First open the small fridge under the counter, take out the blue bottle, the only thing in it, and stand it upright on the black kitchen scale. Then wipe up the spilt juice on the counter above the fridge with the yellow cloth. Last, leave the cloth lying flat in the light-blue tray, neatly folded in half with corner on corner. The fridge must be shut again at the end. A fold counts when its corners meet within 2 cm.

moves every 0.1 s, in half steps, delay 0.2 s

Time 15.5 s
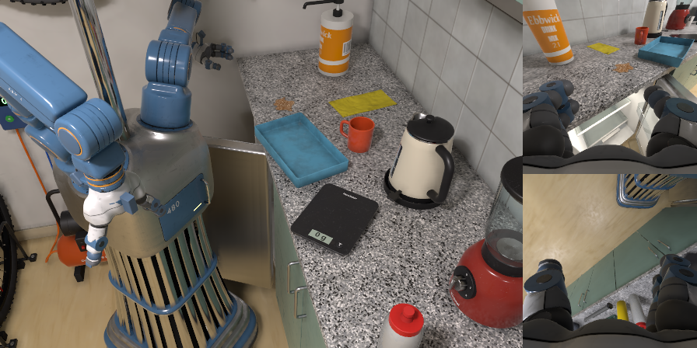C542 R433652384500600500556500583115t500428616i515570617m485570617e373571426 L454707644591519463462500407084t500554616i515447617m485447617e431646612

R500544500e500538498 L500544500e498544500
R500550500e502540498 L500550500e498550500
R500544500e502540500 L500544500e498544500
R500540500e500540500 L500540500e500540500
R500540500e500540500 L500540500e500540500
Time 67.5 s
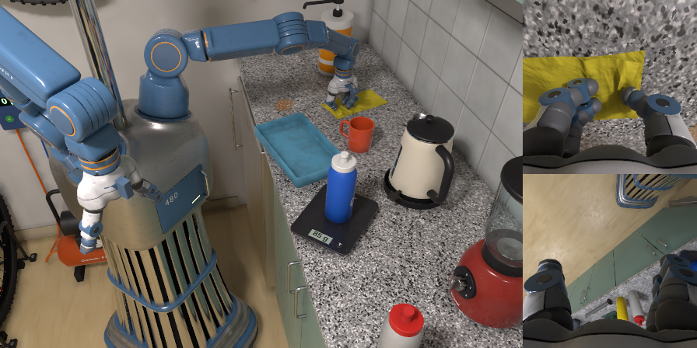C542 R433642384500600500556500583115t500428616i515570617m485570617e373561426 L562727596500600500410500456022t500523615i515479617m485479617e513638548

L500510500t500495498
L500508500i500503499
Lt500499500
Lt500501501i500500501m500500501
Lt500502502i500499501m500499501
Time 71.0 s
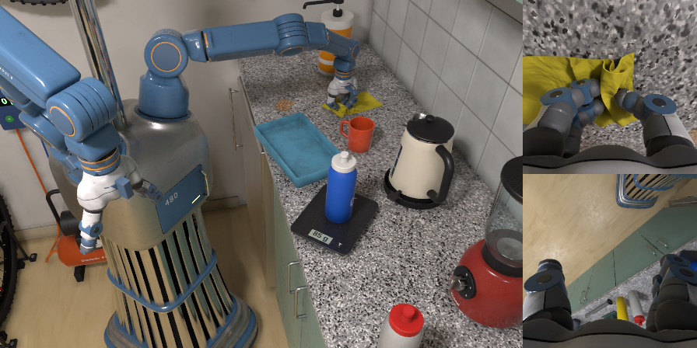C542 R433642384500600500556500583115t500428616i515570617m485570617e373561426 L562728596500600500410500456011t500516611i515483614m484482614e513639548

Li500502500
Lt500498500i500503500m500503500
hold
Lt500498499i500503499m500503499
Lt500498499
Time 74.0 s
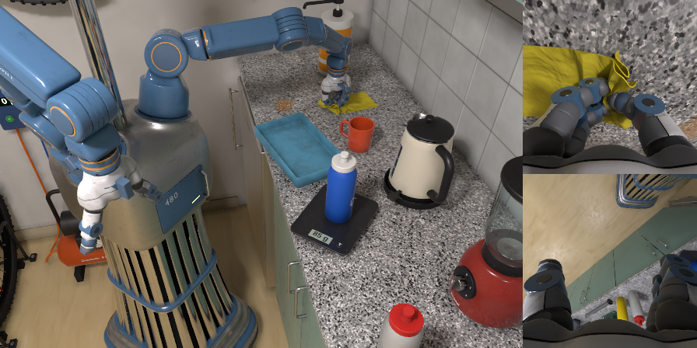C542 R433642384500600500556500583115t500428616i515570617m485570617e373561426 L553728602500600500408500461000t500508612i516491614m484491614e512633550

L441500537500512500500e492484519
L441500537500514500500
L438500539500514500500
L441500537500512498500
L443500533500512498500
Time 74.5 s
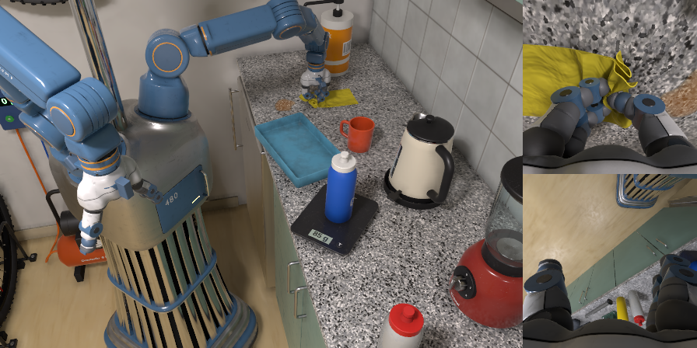C542 R433642384500600500556500583115t500428616i515570617m485570617e373562426 L536728613501600500404501474000t500508612i516491614m484492614e509628557

L451500506500510500500
L464500477
L476500454500502500500
L485500445e507472466
L489500443
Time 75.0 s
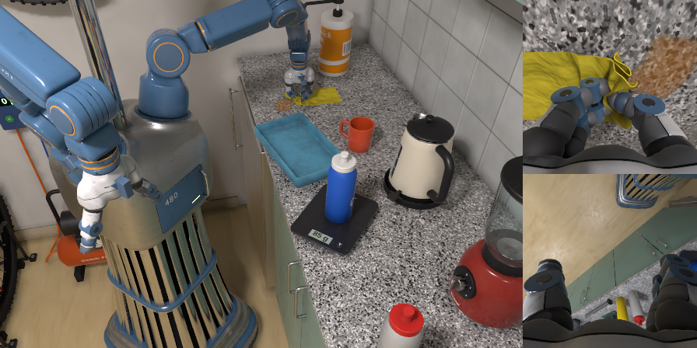C542 R433642384500600500556500583115t500428616i515570617m485570617e373562426 L525728612502600500402502481000t500508612i516491614m484492614e507620558

L486500449
L476500476
L467500509
L465500535
L466500547
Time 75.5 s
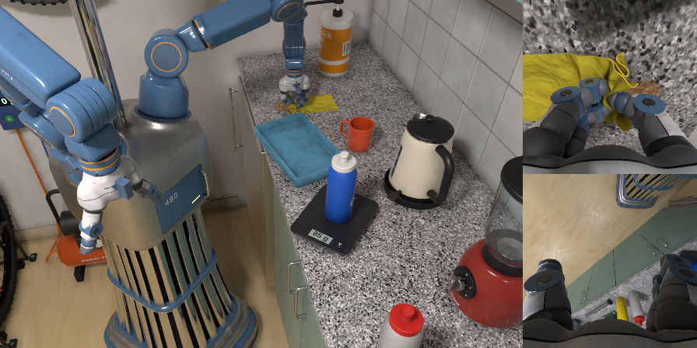C542 R433642384500600500556500583115t500428616i515570617m485570617e373561426 L519728603502600500402502481000t500508611i516491614m484492614e507614555

L466500549
L466500543
L469498513
L473498482e499486494
L480500456
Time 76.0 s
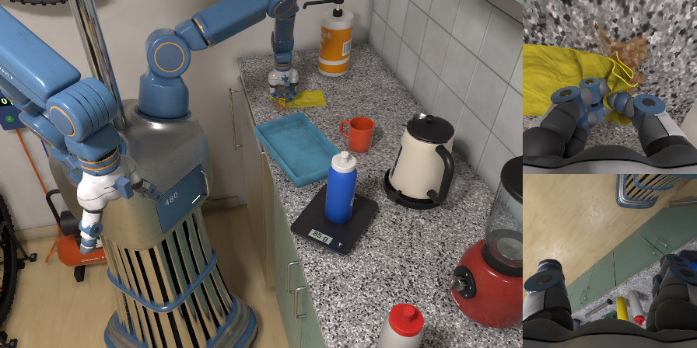C542 R433642384500600500556500583115t500428616i515570617m485570617e373561426 L510728613502600500402502481000t500508611i516491614m484492614e503615563

L487500445
L489500441
L486500447
L476498470
L464500497
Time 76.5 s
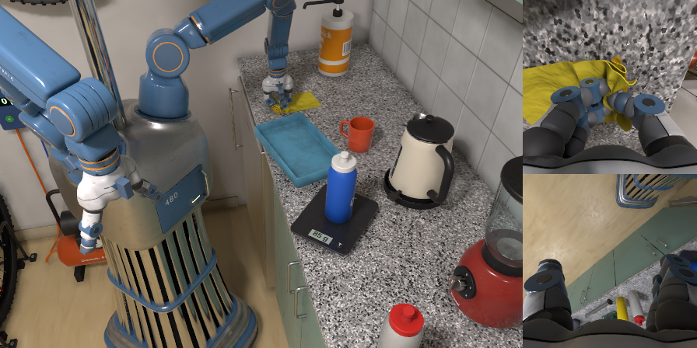C542 R433642384500600500556500583115t500428616i515570617m485570617e373561426 L505728599502600500402502481000t500508611i516491614m484492614e503608559

L456500522
L457500534
L467500533500500500500
L478500524
L487500513
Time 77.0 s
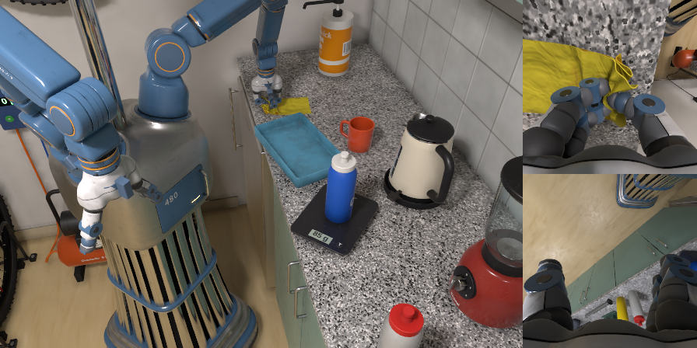C542 R433642384500600500556500583115t500428616i515570617m485570617e373561426 L495728604502600500402502481000t500508611i516491614m484492614e499606566

hold
hold
hold
L480494498e496494500
L460486499
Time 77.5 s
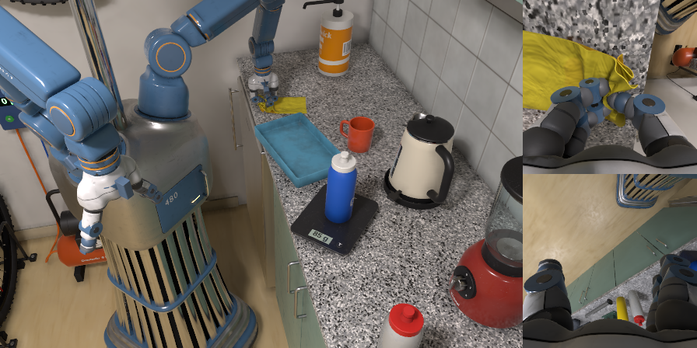C542 R433642384500600500556500583115t500428616i515570617m485570617e373561426 L493728606502600500402502481000t500508611i516491614m484492614e498607567

L454484496500498504500
L455488492497498510500
L457490486497498514500
L457490484496496518500
L457492482494494520500
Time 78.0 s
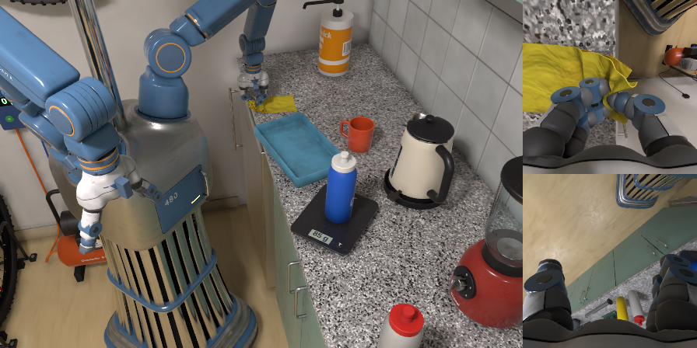C542 R433642384500600500556500583115t500428616i515570617m485570617e373562426 L483725605497600499402497480000t500508611i516491614m484492614e496604568

L457492482494494520500
L459484483494492520500
L463474481494488520500
L481456486497478514500
L501438492497470508500e505478464
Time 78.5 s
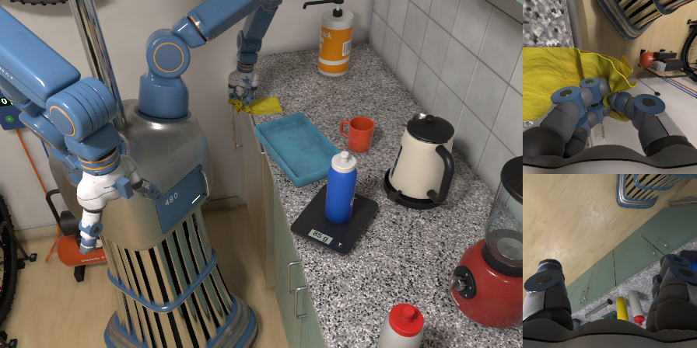C542 R433642384500600500556500583115t500428616i515570617m485570617e373562426 L470720600478597493407477473000t500508612i516491614m484492614e500605561

L510430495498466504500e501472464
L516432497498464502500
L520436498500464502500
L522442496502464500500
L525452490504464498500
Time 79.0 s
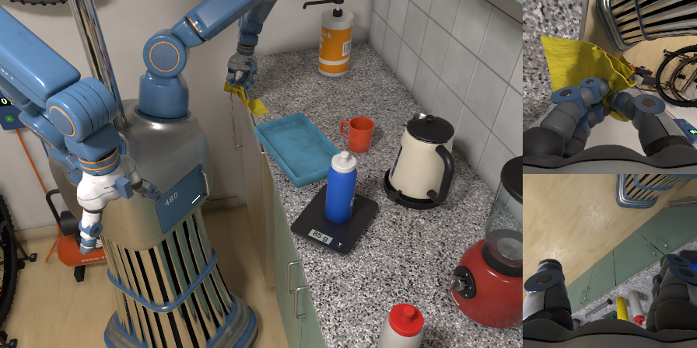C542 R433642384500600500556500583115t500428616i515570617m485570617e373561426 L473702598477596484421472445000t500508612i516491614m484492614e500597552

L525462486504466498500
L525470486506466501500e501488468
L525476484506464499500e505494466
L526480482506464499500
L526482482508466499500
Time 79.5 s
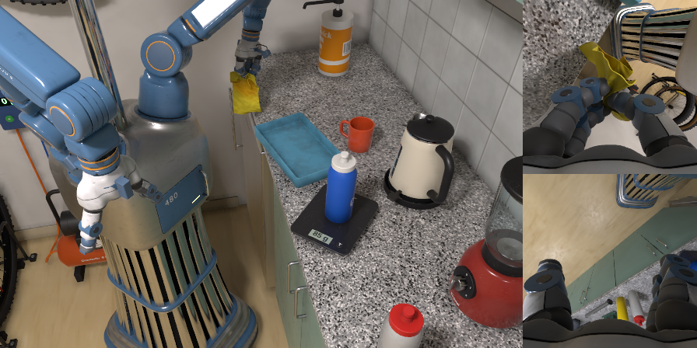C542 R433642384500600500556500583115t500428616i515570617m485570617e373562426 L480692594484597483445477420000t500508611i516491614m484492614e499592543

L526484480510466499500
L526486480510466499500
L526486480508466499500
L526486480508466499500
L526486480508466499500e504502456
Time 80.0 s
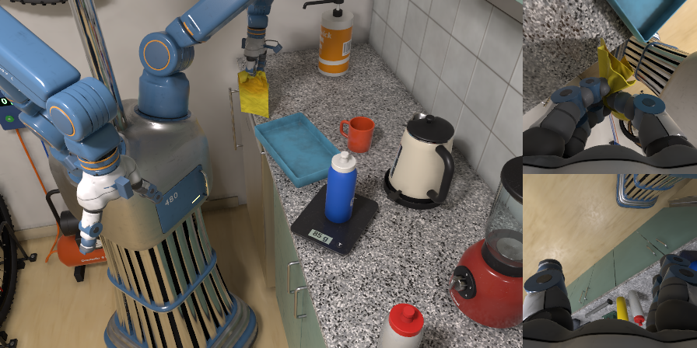C542 R433642384500600500556500583115t500428616i515570617m485570617e373561426 L487687588491599487474485405000t500508611i516491614m484492614e498589532

L526484480508464499500e504506454
L526484480508464497500e502506452
L526486480508466497500
L526486482508466499500
L526484482510466499500
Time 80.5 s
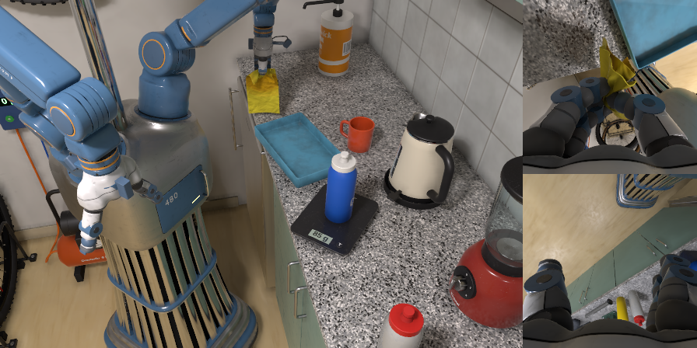C542 R433642384500600500556500583115t500428616i515570617m485570617e373562426 L494683583496600493508493401000t500508611i516492614m484492614e499590519

L526484480510466499500
L526486480508466499500
L521490484506472499500
L515492489504482498500
L506496497502490500500
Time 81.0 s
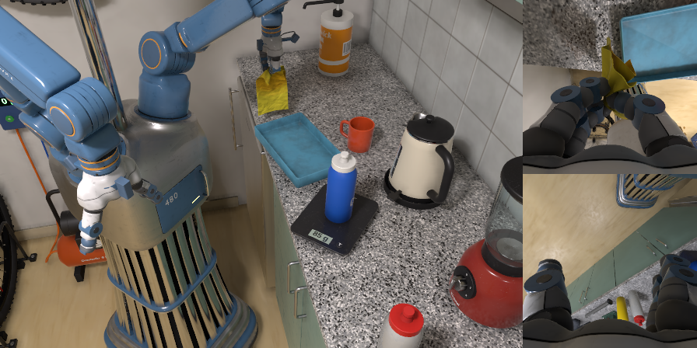C542 R433642384500600500556500583115t500428616i515570617m485570617e373562426 L501679577498600501538501408000t500508611i517492614m484492614e498594506

hold
L500500500
hold
hold
hold
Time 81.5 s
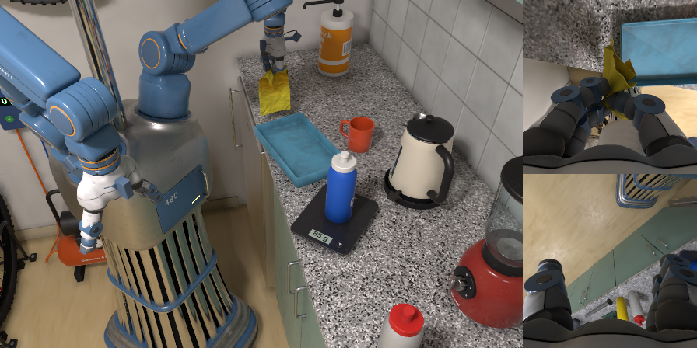C542 R433642384500600500556500583115t500428616i515570617m485570617e373562426 L502679577498600502542502409000t500508611i517492614m484492614e498594505

hold
hold
hold
hold
hold
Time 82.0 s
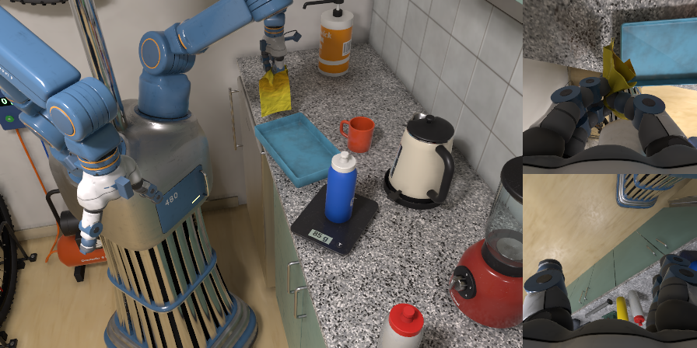C542 R433642384500600500556500583115t500428616i515570617m485570617e373562426 L502679577498600502542502409000t500508611i517492614m484492614e498594505

hold
hold
hold
hold
hold
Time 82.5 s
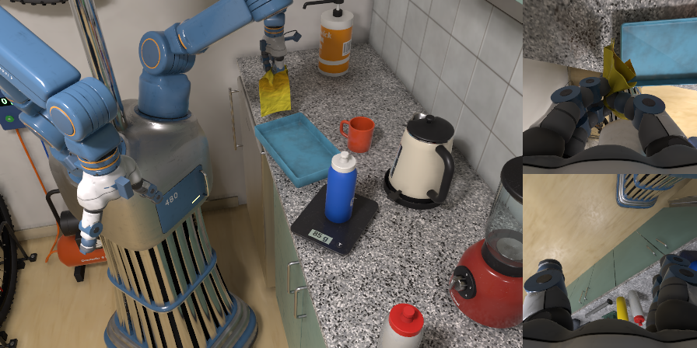C542 R433642384500600500556500583115t500428616i515570617m485570617e373562426 L502679577498600502542502409000t500508611i517492614m484492614e498594505

hold
hold
L516500525500484500500
L534500551500468500500e531530539
L541502560500464500500e532536547
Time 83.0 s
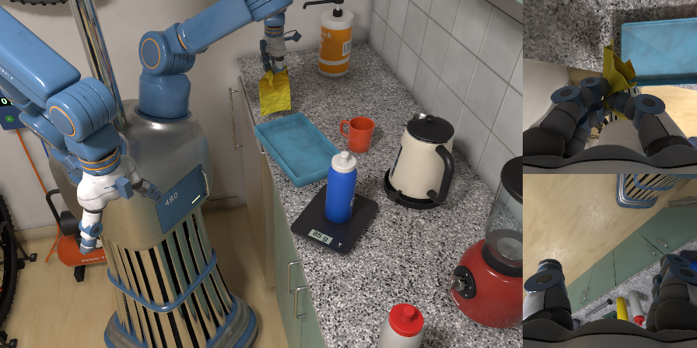C542 R433642384500600500556500583115t500428616i515570617m485570617e373562426 L504679579498600502547502412000t500508611i517492614m484492614e499595507

L541502560500464500500e528532549
L539500558500464500500e524530548
L539500556502464498500e522532548
L542502552502464498500
L546504550500464500500
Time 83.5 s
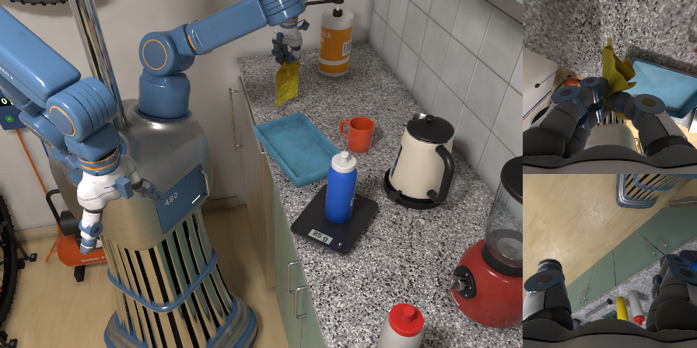C542 R433642384500600500556500583115t500428616i515570617m485570617e373561426 L516679595498600501574503433000t500508611i517492614m484492614e507605520

L550506546500464500500
L551506542500464498500
L553506539500464498500e510538543
L557506535502464500500
L562510531502464500500
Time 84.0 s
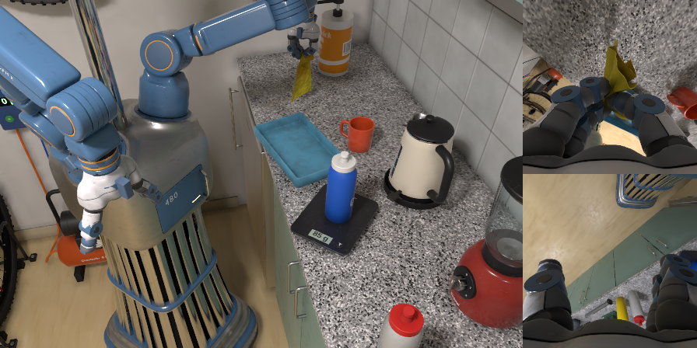C542 R433642384500600500556500583115t500428616i515570617m485570617e373561426 L530681607497600500593503463000t500508611i517492614m484492614e511614533

L564510529500464498500
L564510529500462498500
L564510527500462498500
L564514527500464498500
L558516525500466500500
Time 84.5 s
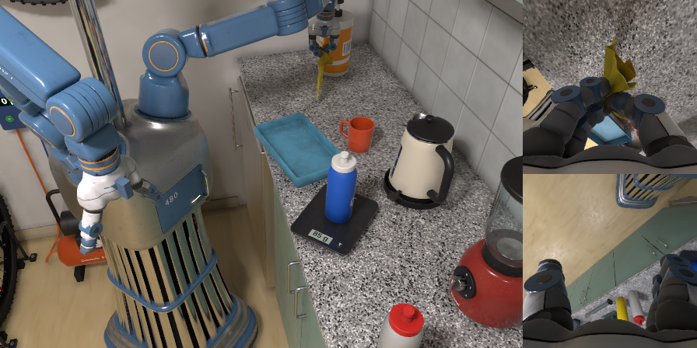C542 R433642384500600500556500583115t500428616i515570617m485570617e373561426 L548684615497600500600503498000t500508611i517492614m484492614e511624548

L535510515500480500500
L512502505500494498500
hold
hold
hold
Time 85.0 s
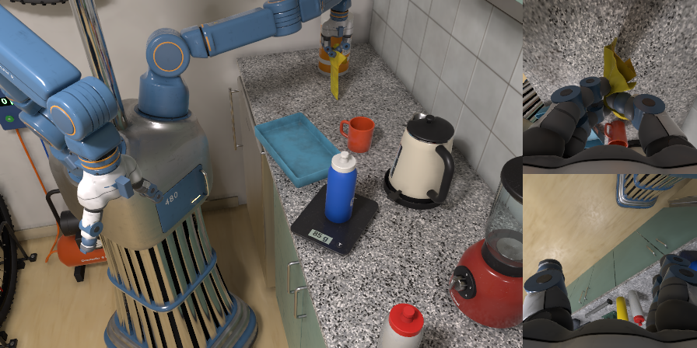C542 R433642384500600500556500583115t500428616i515570617m485570617e373561426 L556686618497600499599503514000t500508611i517492614m484492614e509629559

hold
L500498502
L498498502
hold
hold
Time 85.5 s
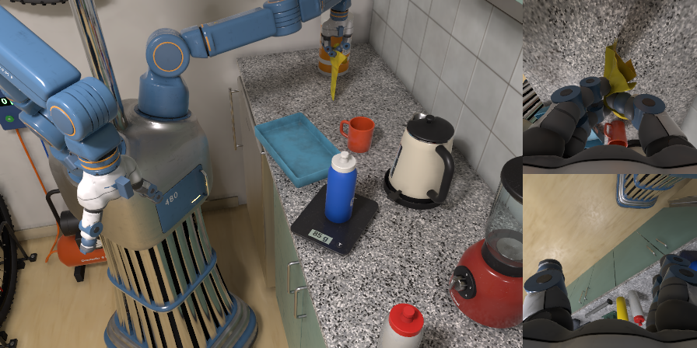C542 R433642384500600500556500583115t500428616i515570617m485570617e373561426 L556686618497600499599503513000t500508611i517492614m484492614e509629559

hold
hold
L500498500
hold
hold
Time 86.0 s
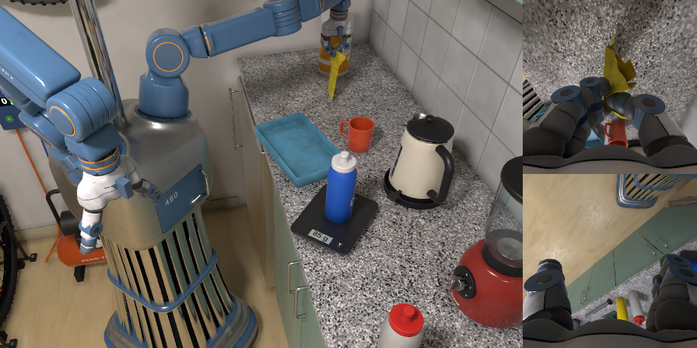C542 R433642384500600500556500583115t500428616i515570617m485570617e373561426 L556686618497600499599503513000t500508611i517492614m484492614e509629559

hold
hold
hold
hold
hold
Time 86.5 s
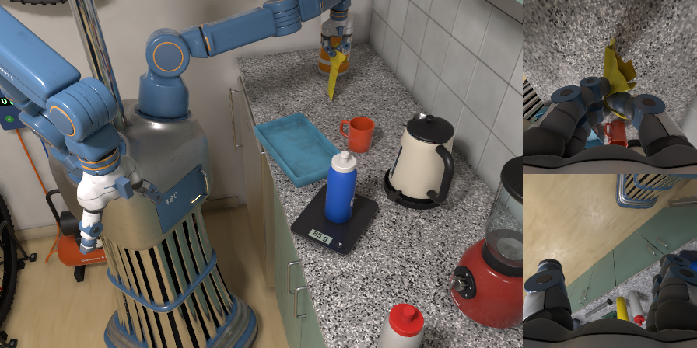C542 R433642384500600500556500583115t500428616i515570617m485570617e373561426 L556686618497600499599503513000t500508611i517492614m484492614e509629559

hold
hold
hold
hold
hold
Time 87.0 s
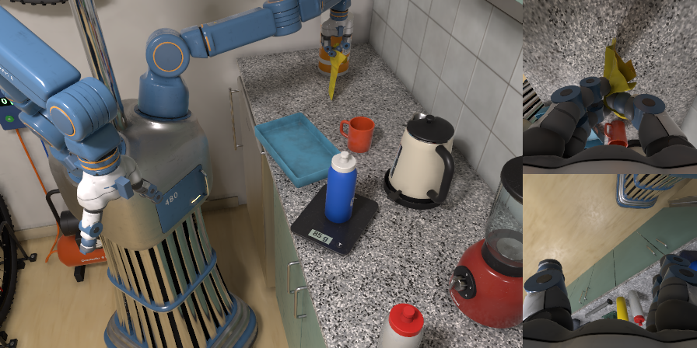C542 R433642384500600500556500583115t500428616i515570617m485570617e373561426 L556686618497600499599503513000t500508611i517492614m484492614e509629559

hold
hold
L478514496500496500500
L456528492500492500500e518502451
L451538490500492500500e516508449
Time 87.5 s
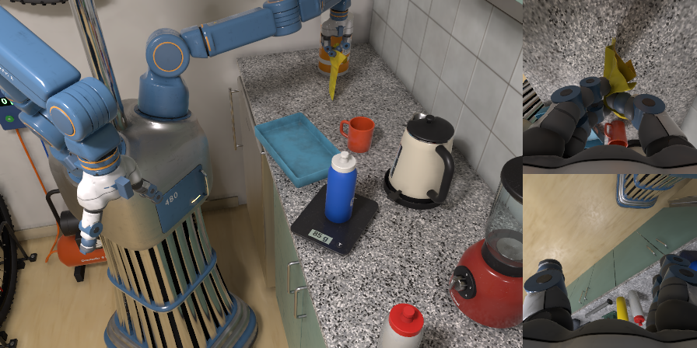C542 R433642384500600500556500583115t500428616i515570617m485570617e373561426 L554687618497600499599503515000t500508611i517492614m484492614e509629557

L453546490500494500500
L453554492
L453562492
L455564492
L455560492e506528480
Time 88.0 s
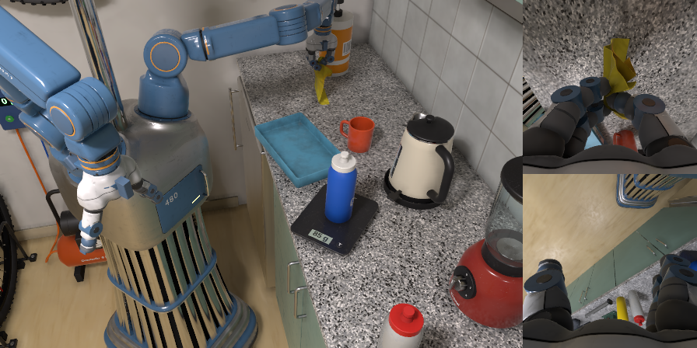C542 R433642384500600500556500583115t500428616i515570617m485570617e373561426 L541701616498600499598502519000t500508611i517492614m484492614e513632546

L456558492
L458556494
L458554494
L458550492
L459546488
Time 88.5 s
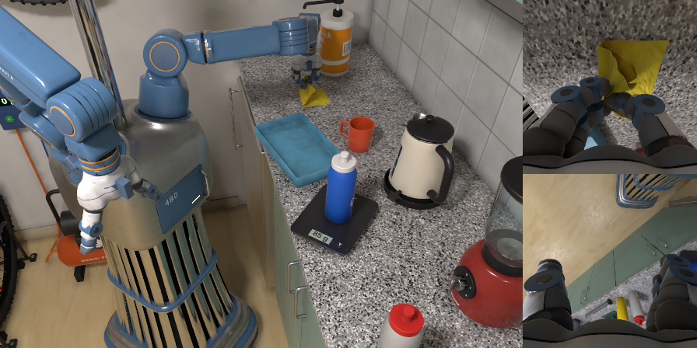C542 R433642384500600500556500583115t500428616i515570617m485570617e373561426 L529718614498600499598503519000t500508611i517492614m484492614e514638543

L459542485e502522482
Re500500500 L460526475
L463510465
L461504459
L461498463
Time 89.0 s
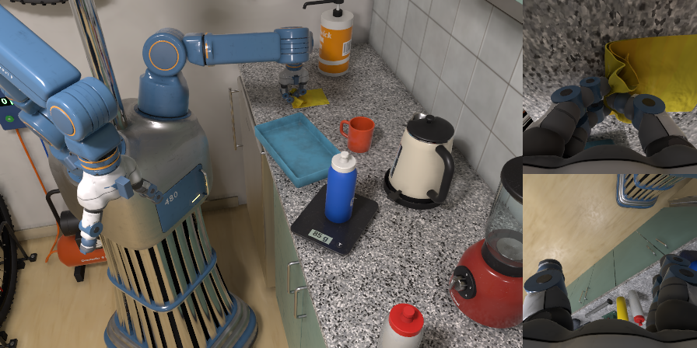C542 R433643384500600500556500583115t500428616i515570617m485570617e373562426 L517727608498600499598503519000t500508611i517492614m484492614e514642538

L455500482
L452500502
L447500514
L447500514
L450500498e502502504
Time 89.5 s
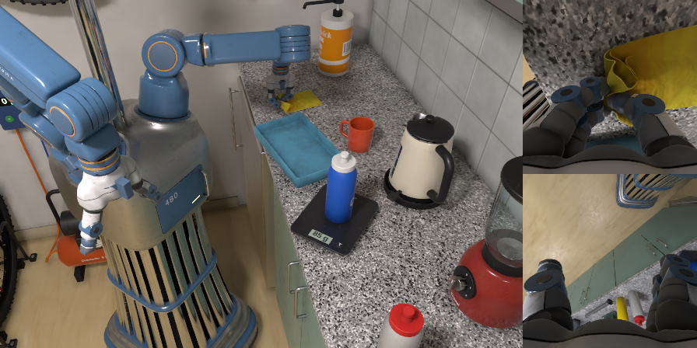C542 R433642384500600500556500583115t500428616i515570617m485570617e373561426 L505727605498600499598503519000t500508611i517492614m484492614e515639536

L453498482e501502490
L454498474
L452500472500500504500
L450500478499500506500
L447500483497500510500
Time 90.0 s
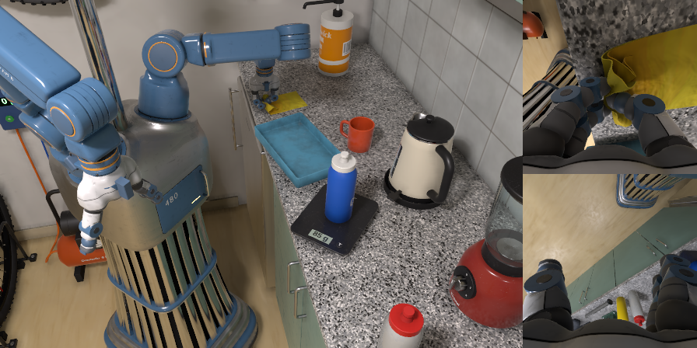C542 R433642384500600500556500583115t500428616i515570617m485570617e373562426 L491727601497600499598504519000t500508611i517492614m484492614e515638536

L445500489497500512500e500514502
L443500491497500512500e500518504
L443498491497500512500e499514506
L441496491497502514500e500514504
L439494489497504514500e500516502
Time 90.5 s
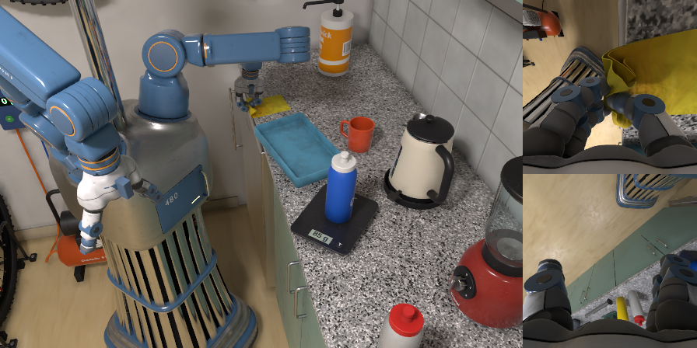C542 R433642384500600500556500583115t500428616i515570617m485570617e373562426 L475727598487599497597514519000t500508611i517492614m484492614e515641536

L441492489499506512500
L443486487499508514500
L447474485497510514500
L469452487497518508500
L493430489500526504500e505464466
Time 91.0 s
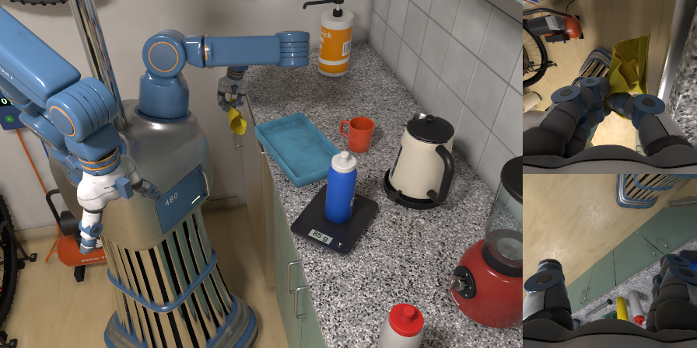C542 R433642384500600500556500583115t500428616i515570617m485570617e373562426 L459723594474596496596526512000t500508611i517492614m484492614e514643537

L507420491500528502500e504456454
L513418491500528502500e500448456
L519420490498530500500e498446452
L525424490498534498500e492448455
L531434489496534498500e492452449
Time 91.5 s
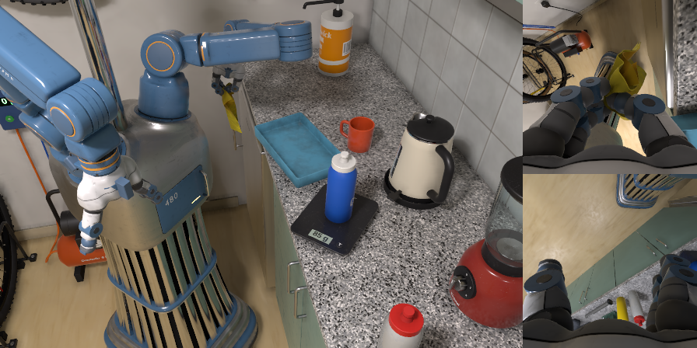C542 R433642384500600500556500583115t500428616i515570617m485570617e373561426 L461701592472596504595528486000t500508611i517492614m484492614e514630525

L539446485496536496500e488456449
L548460484495536494500e486458455
L554472482493534491500e485464461
L556478483493534491500e485470463
L552482484495532494500e485472467
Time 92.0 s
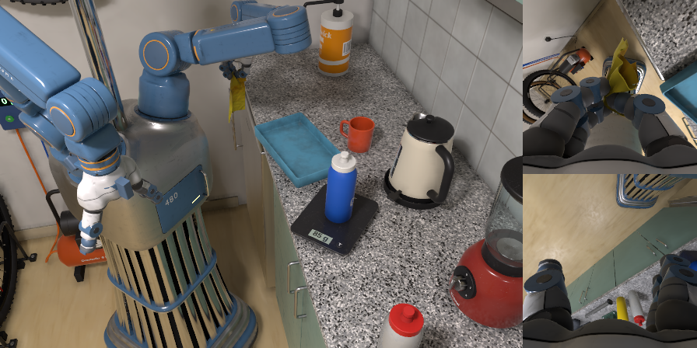C542 R433642384500600500556500583115t500428616i515570617m485570617e373561426 L472688587480598508586521453000t500508611i517492614m484492614e511618512

L533490491496520496500e492484481
Le498496496
hold
hold
hold
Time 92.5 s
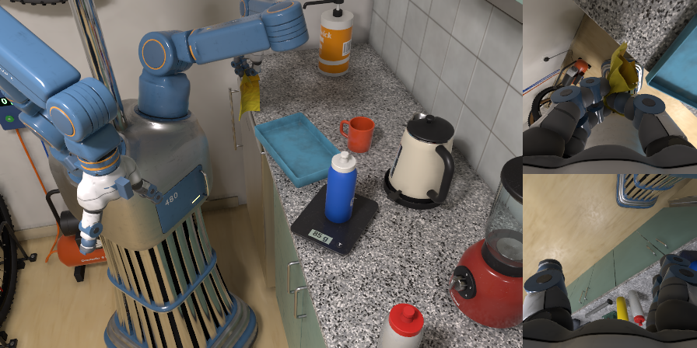C542 R433642384500600500556500583115t500428616i515570617m485570617e373561426 L480685585484598508578517440000t500508611i517492614m484492614e509614508

hold
hold
L500500500
hold
hold
